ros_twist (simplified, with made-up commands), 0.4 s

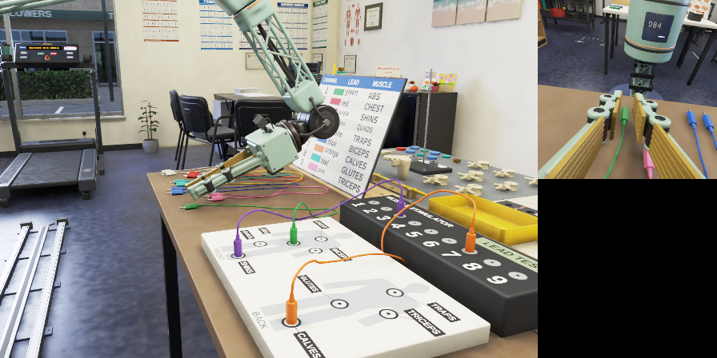R 644 -107 830, -91 0 -42, 0 100 0, 21. Base. Camera 454 -1122 1117, 33 91 -25, 94 -34 0

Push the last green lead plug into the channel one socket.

twist: {linear: {x: 0.000, y: -0.001, z: -0.055}, angular: {x: 0.00, y: 0.00, z: 0.00}}
gripper: {position: 0.021}
cmd_vel: {linear: {x: 0.000, y: 0.000}, angular: {z: 0.000}}
